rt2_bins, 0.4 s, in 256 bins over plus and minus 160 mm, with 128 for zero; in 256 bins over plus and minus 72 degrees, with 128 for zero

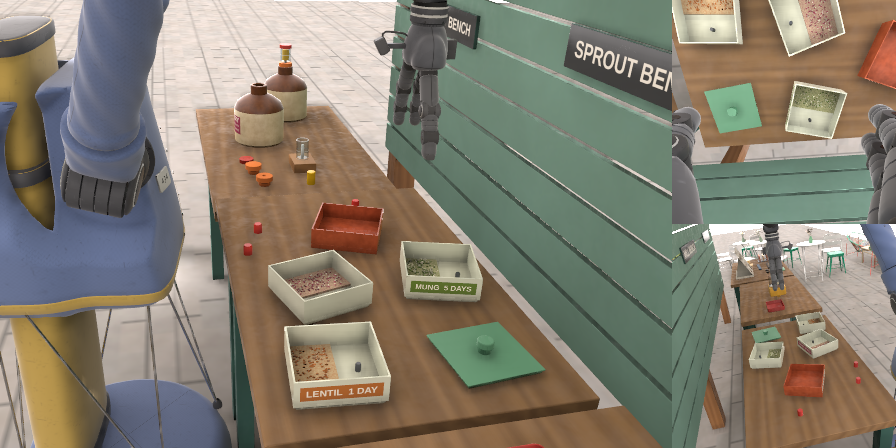R 634 -359 364, 0 0 -100, 0 100 0, 152, tips 0 -92 177, 15 90 178, -15 90 178. Base. Camera 371 -1437 706, 11 90 -43, 99 -10 4

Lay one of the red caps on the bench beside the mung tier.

0 128 128 128 128 128 128 0 128 128 128 128 128 128 128 128 128 118 149 129
